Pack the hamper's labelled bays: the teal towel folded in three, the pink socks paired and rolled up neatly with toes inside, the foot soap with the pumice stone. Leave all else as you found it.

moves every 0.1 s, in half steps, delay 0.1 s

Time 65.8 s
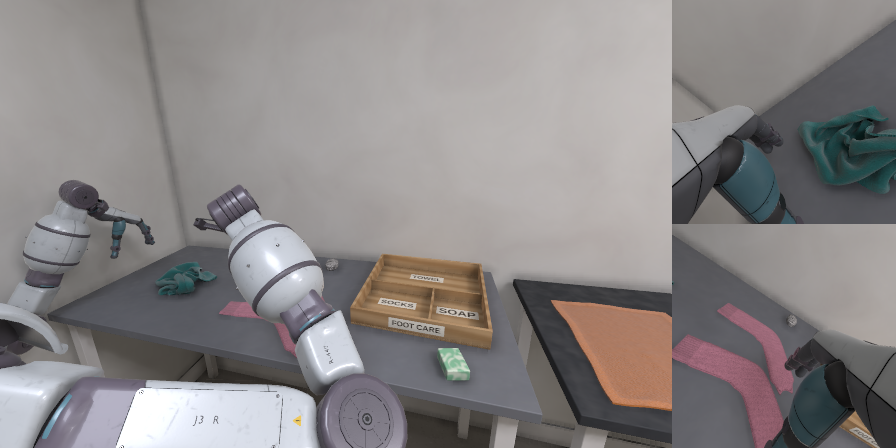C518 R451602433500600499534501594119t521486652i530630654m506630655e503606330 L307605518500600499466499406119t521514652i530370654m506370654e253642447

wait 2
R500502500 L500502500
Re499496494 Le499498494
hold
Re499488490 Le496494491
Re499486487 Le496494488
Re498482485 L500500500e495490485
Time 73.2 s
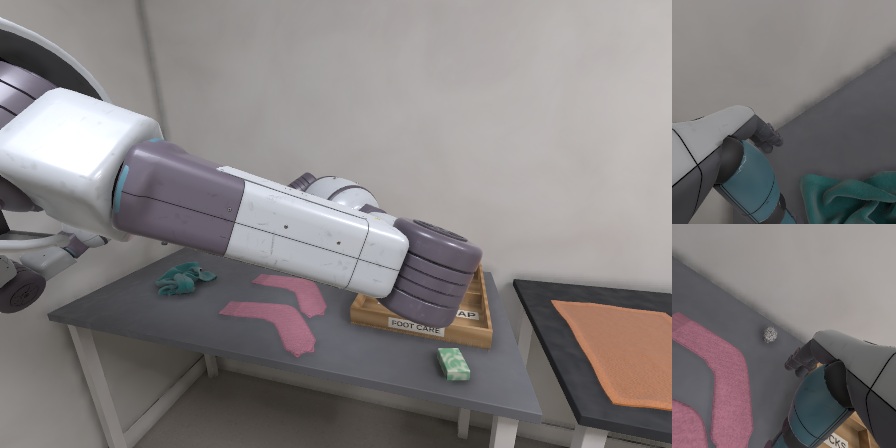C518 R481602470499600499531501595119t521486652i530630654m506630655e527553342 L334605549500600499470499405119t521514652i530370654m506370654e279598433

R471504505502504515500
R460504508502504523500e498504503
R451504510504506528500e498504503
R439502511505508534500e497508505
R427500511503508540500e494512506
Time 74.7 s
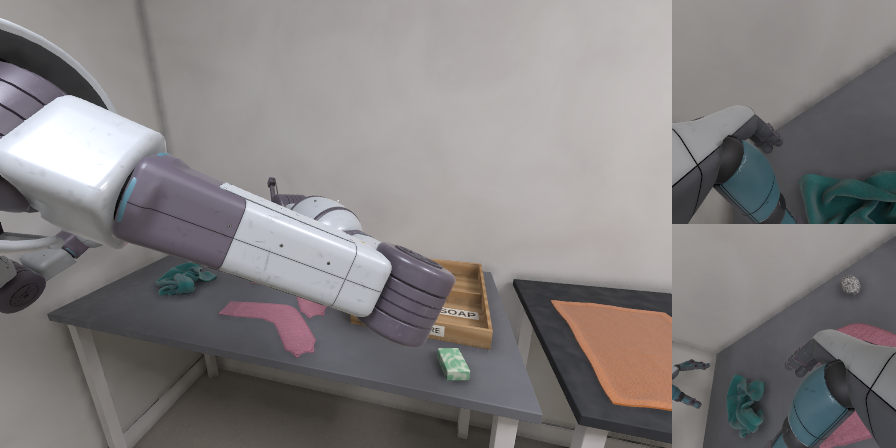C518 R420580482403514522526563573119t521486652i530630654m506630655e520565349 L334605549500600500470500405119t521514652i530370654m506370654e279598433

R460432529466530599500e481530507
R476430535462528602500e480530509
R493442538458528606500e478532510
R510454541454528608500e478532510
R522466544451528609500e478532510
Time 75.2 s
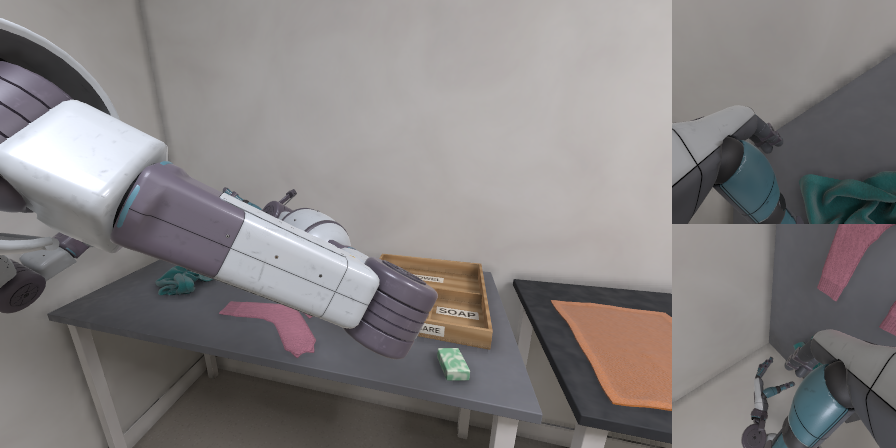C518 R415563491428451550475585547119t521486652i530630654m506630655e515573351 L334605549500600499470499405119t521514652i530370654m506370654e279598433

R532484546448526609500e475534510
R538502545447524611500e473534509
R544520542447524611500
R547538539447526611500
R543552534449526612500e471534512
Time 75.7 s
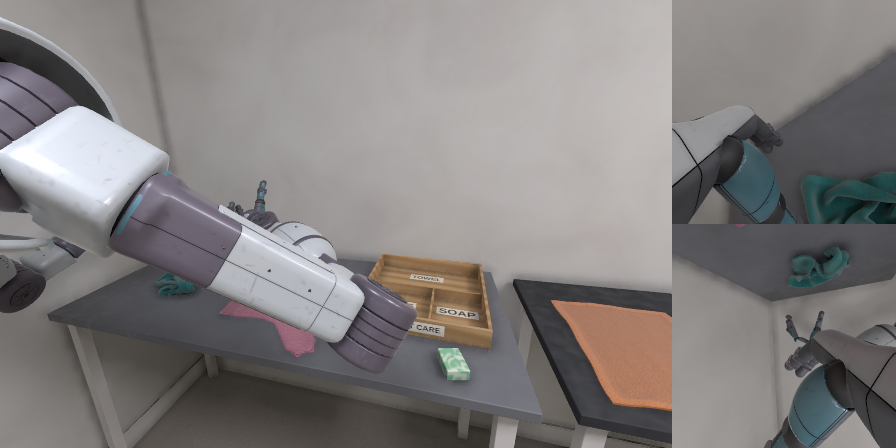C518 R428562505502450586414543527119t521486652i530630654m506630655e508581354 L334605549500600499470500405119t521514652i530370654m506370654e279598433

R539560529451528613500e470534514
R533560523454532608500e469530519
R526556514459534599500e468526520
R517550506464534591500e467526522
R511544502468534581500e469524523
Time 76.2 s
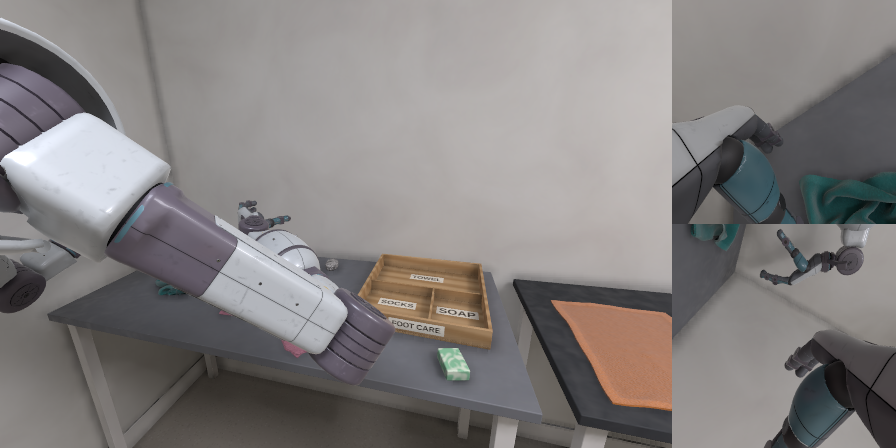C518 R439580511547516587419469549119t521486652i530630654m506630654e500589358 L334605549500600499470500405119t521514652i530370654m506370654e279598433

R505538496470534574500e470522526
R498530492473532566500e470520526
R492528486475532560500e470520526
R487524483475530555500e470518526
R482522479475528551500e471516524
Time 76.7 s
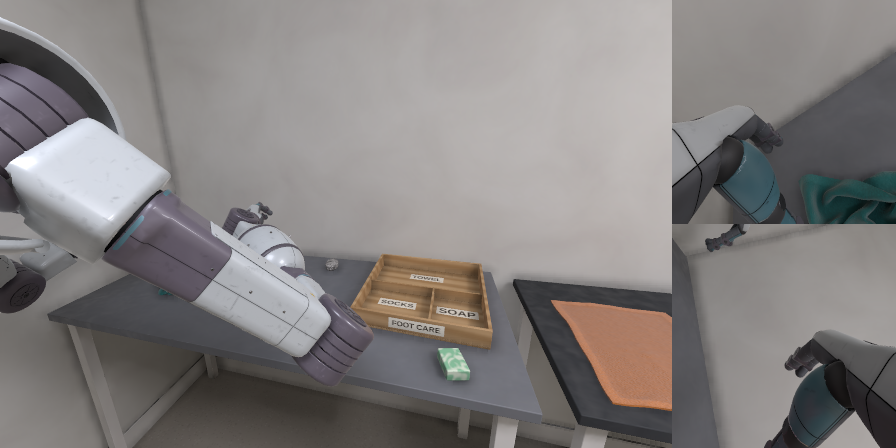C518 R439591508543566562466448578119t521486652i530630654m506630654e492595364 L334605549500600499470499405119t521514652i530370654m506370654e279598433

R480520476477526545500e473514524
R478520475477524540500e475512522
R476520473478522536500e475510522
R476514473478522531500e477508521
R476512473480520528500e478508519
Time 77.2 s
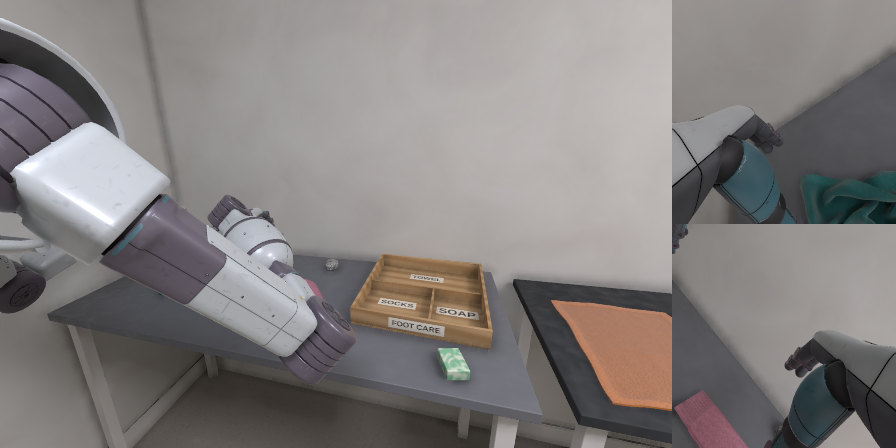C518 R433598500524589538503460592119t521486652i530630654m506630654e485598369 L334605549500600500470500405119t521514652i530370654m506370654e279598433

R476512473482516524500e482508517
R480508476483514520500e484506514
R482506479485512517500e487504513
R485502483489510514500e488502511
R488506485491508511500e491504506
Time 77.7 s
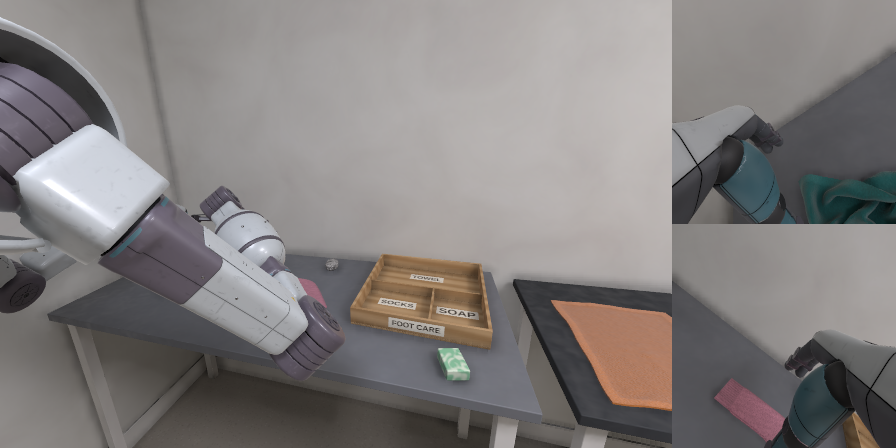C518 R426601492508597521524478595119t521486652i530630654m506630654e481599373 L334605549500600499470499405119t521514652i530370654m506370654e279598433

R490502489493504507500
R494500494495502504500
R498500496496502502500
hold
R500500500
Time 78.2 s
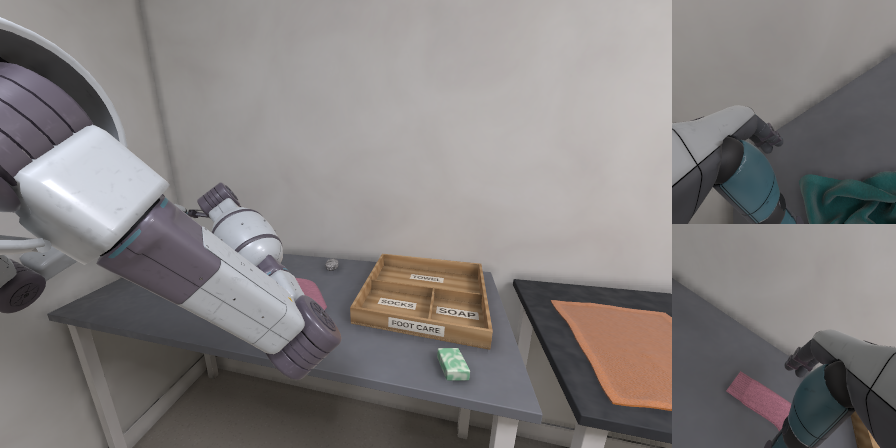C518 R425601490505599517527483595119t521486652i530630654m506630654e480600374 L334605549500600499470499405119t521514652i530370654m506370654e279598433

hold
hold
R496502502t500503501i500497501m500496500 Lt500497501i500503501m500504500
R488502504t500507501i500493501m500493500 L498502499t500493501i500507501m500507500
R480504506t500510501i500490501m500490500 L497502498503502499500t500490501i500510501m500510500
R473506509t500510500i500490500m500490500 L494502499504504498500t500490500i500510500m500510500
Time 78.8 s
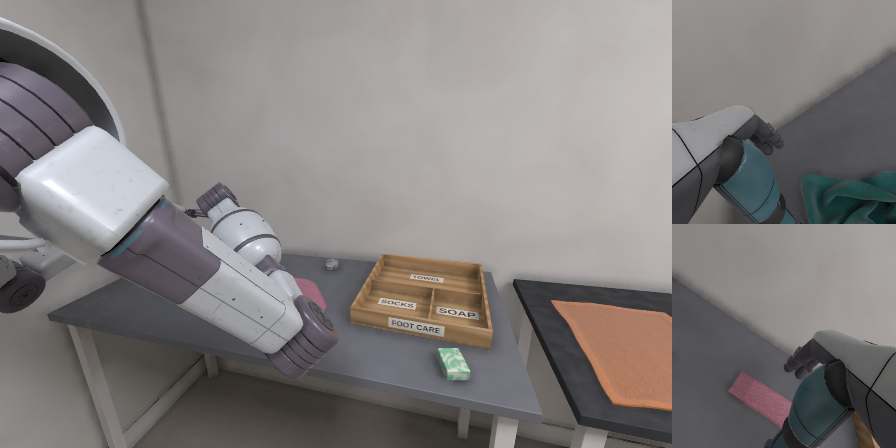C518 R422602491505599516527483595108t522494653i530622655m506623654e478601375 L334605549500600500469500405108t522506653i530378655m506377654e278598433

R469506511t500510500i500491500m500489500 L494502499504504498500t500490500i500509500m500511500
R465506514t500510500i500490500m500489500 L497504498504504498500t500490500i500510500m500511500
R468508513t500511500i500490500m500489500 L497504498506504499500t500489500i500510500m500511500
R468508513t500511500i500490500m500490500e481504519 L495504497506504499500t500489500i500510500m500510500
R468506513t500511500i500490500m500490500e482502517 L495504497t500489500i500510500m500510500
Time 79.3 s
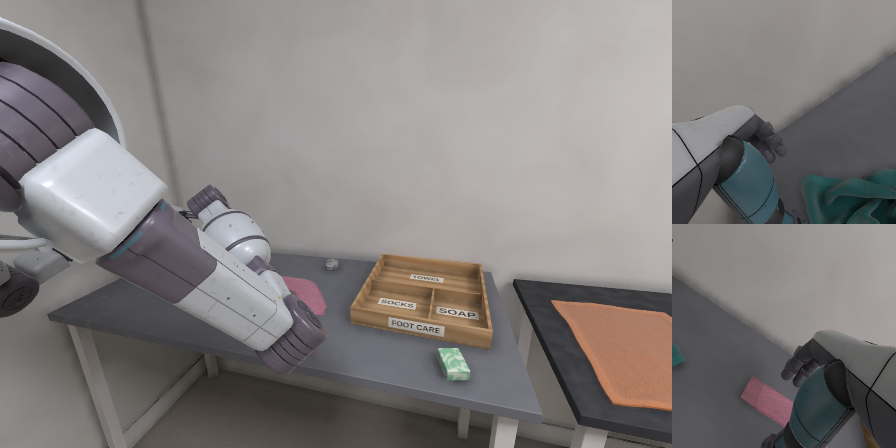C518 R414604495505599516527483595075t522510653i530605655m506606654e472602380 L333606549502600504466505406074t522490653i530395655m506395654e276599430

R466506512t500510500i500489500m500489500e479504518 L495504497504502498500t500490500i500510500m500511500
R466506512t500510500i500489500m500489500 L496502500504504498500t500490500i500511500m500511500
R468508510t500509500i500495500m500495500 L495506497504504498500t500491500i500511500m500511500
R466504512t500502500i500495500m500495500 L495502497504504498500t500491500i500506500m500505500
R468506513t500502500 L495504497506504499500t500498500i500505500m500505500
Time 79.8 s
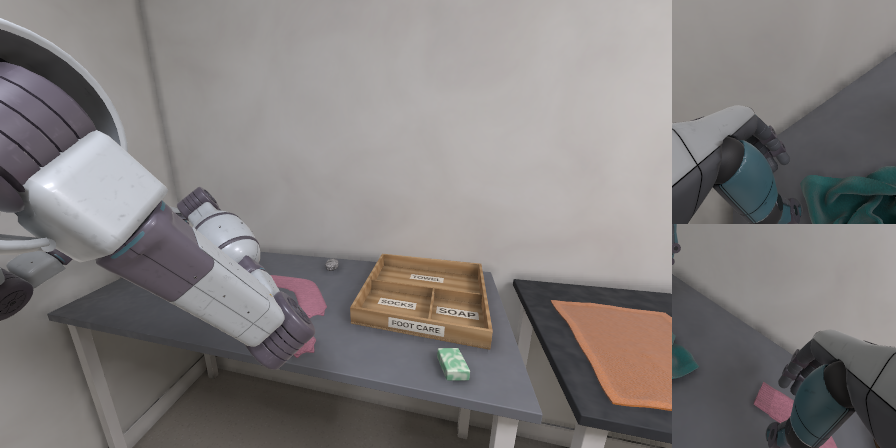C518 R405605498505599516527483595048t522523653i530591655m506592654e466603384 L331607548504600508463509408042t522474653i530411655m506411655e274601427

R468508513t500499500m500499500 L494504499506504499500t500497500
R466508512t500506499i500495499m500498499 L495504497504504498500t500499500i500503500m500501500
R466506512t500501500i500500499m500499500 L495504497504502498500t500492498i500506498m500502499
R466506512t500502500i500499500 L495504497504502498500t500498500i500500499m499500500
R469506511i500502500 L494504499504504498500i500498500m499500500
